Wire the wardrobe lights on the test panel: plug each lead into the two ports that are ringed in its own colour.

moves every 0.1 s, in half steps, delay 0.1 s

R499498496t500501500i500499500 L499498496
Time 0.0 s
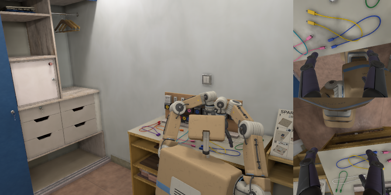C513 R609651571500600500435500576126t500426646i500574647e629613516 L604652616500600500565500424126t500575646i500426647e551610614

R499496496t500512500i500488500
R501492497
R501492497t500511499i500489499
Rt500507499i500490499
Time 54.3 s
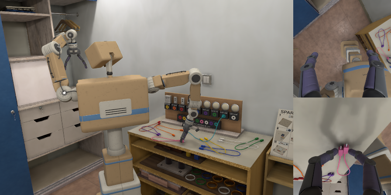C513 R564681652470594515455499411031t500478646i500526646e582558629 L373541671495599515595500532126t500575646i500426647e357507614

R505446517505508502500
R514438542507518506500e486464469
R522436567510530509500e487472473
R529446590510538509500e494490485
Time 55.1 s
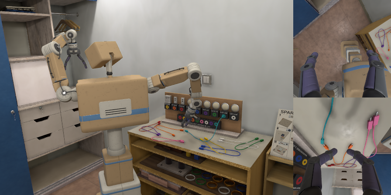C513 R573664682471589536424502435024t500479645i500520646e581556627 L373541671495599515595500532126t500575646i500426647e357508614

R530532591509534505500
R521534563506524504500
R511532532503514501500
R504524509
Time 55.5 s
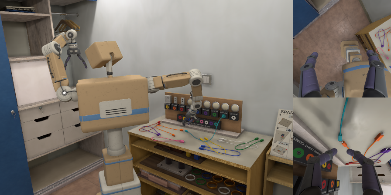C513 R579671700476586546412500452024t500479646i500520646e583566635 L373541671496599515595500532126t500575646i500426647e357508614

R500516500
R499510496
R499504496500500500500
R499500496
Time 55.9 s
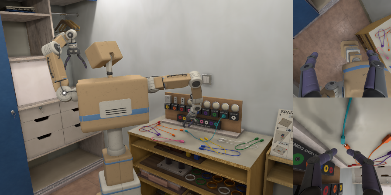C513 R579675700477586546411501454024t500479645i500520646e583568637 L372541671496599515595500532126t500575646i500426647e357508614

hold
hold
R497518499
R497538499501500502500
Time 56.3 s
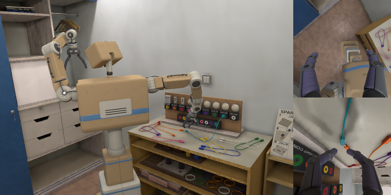C513 R579677700477586546411501454024t500479646i500520646e583569638 L372541671496599515595500532126t500575646i500426647e357508614

R497538499
R497526497
R497516497
R499508496
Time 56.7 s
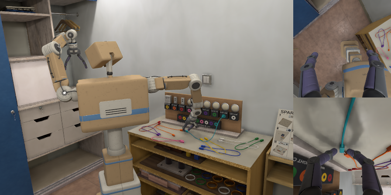C513 R579684701476585546411500454024t500479645i500520646e583573643 L373541671495599515595500532126t500575646i500426647e357508614

R499502498
hold
R499498498i500499500
Rt500504499i500493498
Rt500509497i500486495
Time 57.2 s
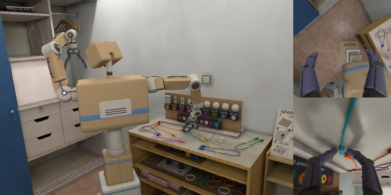C513 R579684701476585546411500454023t500480645i500519646e583574644 L372541671496599515595500532126t500575646i500426647e357508614

Rt500515495i500477491
Rt500518492i500474487
Rt500515494i500480490
Rt500510497i500488496
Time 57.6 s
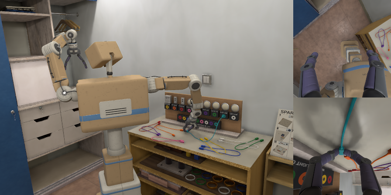C513 R579685701476585546411500454007t500486644i500510643e583574644 L373541671495599515595500532126t500575646i500426647e357508614

Rt500508497i500490496
Ri500489496
Rt500509497i500487495
hold
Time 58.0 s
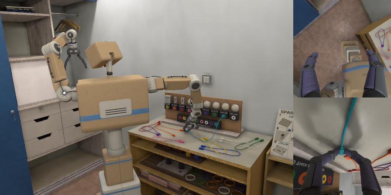C513 R579684701476585546411500454008t500486644i500511644e583574644 L373541671496599515595500532126t500575646i500426647e357508614

hold
R499472496503502501500
R504446494507508506500t500510496i500486494e503476447
R523416487509524512500
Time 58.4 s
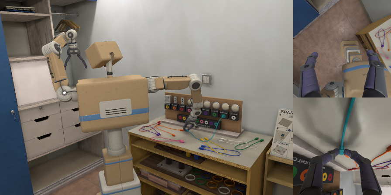C513 R580679700476584548410499456008t500486645i500511645e583571639 L373541671495599515595500532126t500575646i500426647e357508614

R543398479510542515500
R565394470508554514500t500511495i500484493
R581398466503560512500t500514494i500480491
R585404464498562507500t500517492i500476488
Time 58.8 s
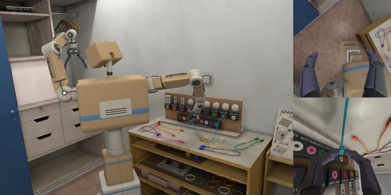C513 R593658695488580559401492491008t500486645i500510644e581560620 L372541671495599515595500532126t500575646i500426647e357508614

R589408465494564502500t500519490i500473485
R597418462491566499500t500522489i500470482
R599438461490564496500t500524487i500467479
R601476462488560492500
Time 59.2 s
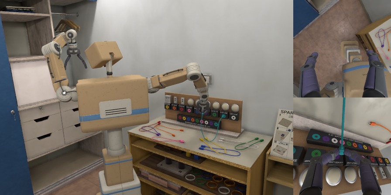C513 R617641686520584551410494544007t500487644i500510644e576549613 L372541671495599515595500532126t500575646i500426647e357508614

R591524468490550491500
R564576481493530494500
R528610495495512498500
R507604502497504497500
